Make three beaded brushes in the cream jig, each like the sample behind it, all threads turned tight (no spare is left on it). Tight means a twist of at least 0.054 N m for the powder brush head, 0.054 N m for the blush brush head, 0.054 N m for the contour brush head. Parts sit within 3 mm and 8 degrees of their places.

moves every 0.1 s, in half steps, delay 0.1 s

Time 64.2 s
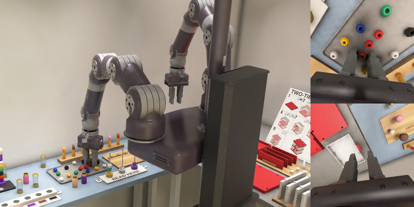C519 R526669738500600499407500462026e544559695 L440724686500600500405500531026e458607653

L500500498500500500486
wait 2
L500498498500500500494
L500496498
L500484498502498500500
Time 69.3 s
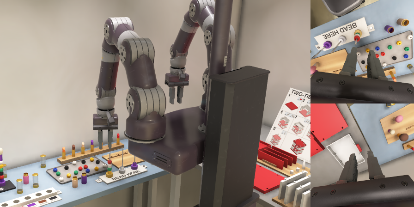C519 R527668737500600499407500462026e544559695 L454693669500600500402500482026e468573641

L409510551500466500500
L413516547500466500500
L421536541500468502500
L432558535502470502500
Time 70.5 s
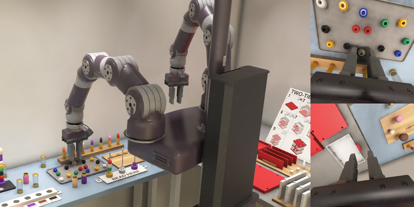C519 R526669737500600499407500462026e544559694 L424717686500600500421500438026e450606649

L500506498
L500514498
L500522498
L500524498
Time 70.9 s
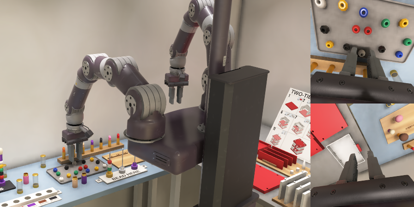C519 R526669738500600499407500462026e544559695 L424718686500600500421500438026e450607649

L500522498
L500518498
hold
hold
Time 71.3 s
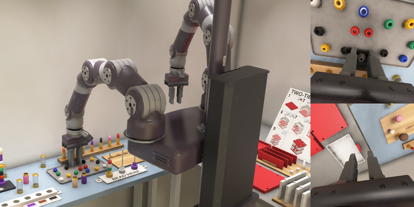C519 R526669738500600499407500462026e544559695 L424723686500600500421500438026e450612650

L500498500
L500498498500500500486
L500498498
hold
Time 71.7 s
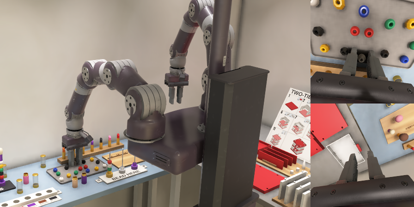C519 R526669738500600499407500462026e544559695 L424724686500600500421500438017e450612650

hold
L500490498500500500493
L500476498500500500504
L502452498
L502426498
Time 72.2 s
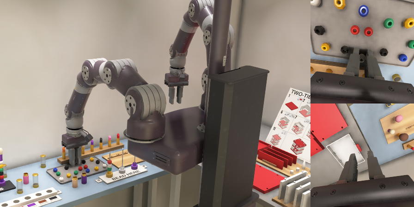C519 R526669738500600499407500462026e544559695 L424721686500600500421500438016e450608649

L504406496
L508398492
L522402482500498500500
L544414471
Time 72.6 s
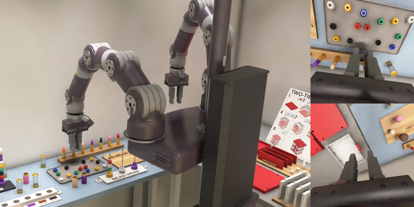C519 R526669738500600499407500462026e544559695 L424704686500600501421500438016e452594647

L567438459498498500500
L581466451498498498500
L589486445498498498500
L591496443
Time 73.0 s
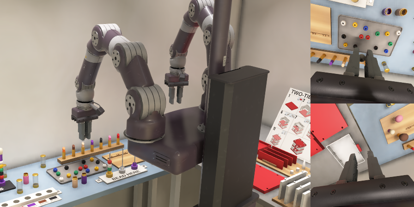C519 R526669737500600499407500462026e544559695 L437690679499600501422500437016e460577642

L591500443
L587500445
L573500453500502498500
L550500465498504498500
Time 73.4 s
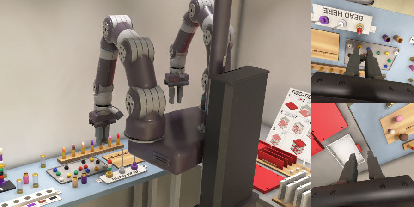C519 R526669738500600499407500462026e544559695 L455690668499600501422500437016e470570639

L530500478
Re500502500 Le504496506
hold
hold
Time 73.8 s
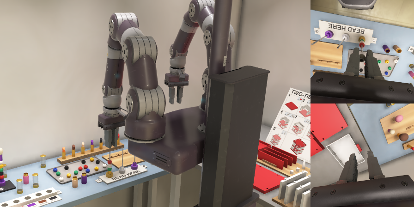C519 R526669738500600499407500462026e544559695 L463690663500600500421500438016e473568638

hold
hold
L502510496
L500522496
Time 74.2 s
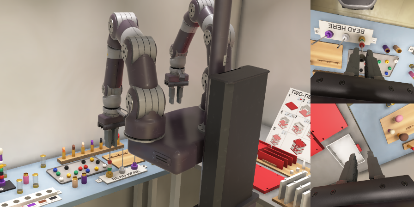C519 R526669738500600499407500462026e544559694 L463690663500600500421500438016e473568639

L500528498
L500528498
L500534498
L500540498
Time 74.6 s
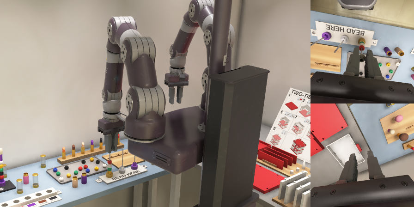C519 R526669738500600499407500462026e544559694 L463696663500600499421500438016e472572641

L500538498
L500530498
L500516498
hold
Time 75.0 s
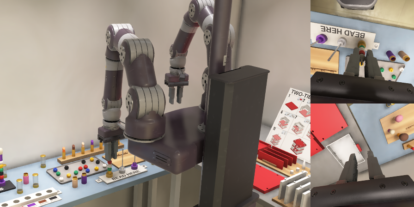C519 R526669738500600499407500462026e544559694 L463704663500600499421500438016e470579645

hold
L500498498502500500510
hold
hold
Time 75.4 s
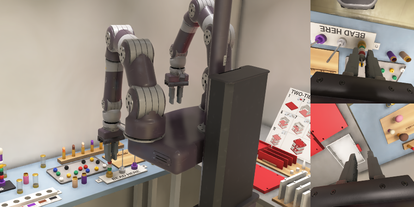C519 R526669738500600499407500462026e544559694 L463705663500600500421500438026e470580645

hold
L500496496
L502484496
L500468498
L486448500500496500500
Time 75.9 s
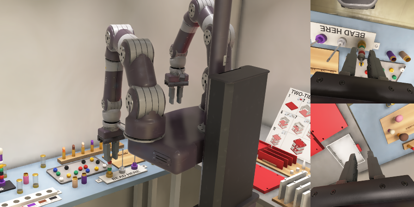C519 R526669738500600499407500462026e544559695 L463703663500600500421500438026e470578645

L468438500500492500500
L440458503500484500500
L414490507500476500500
L400510511500476500500
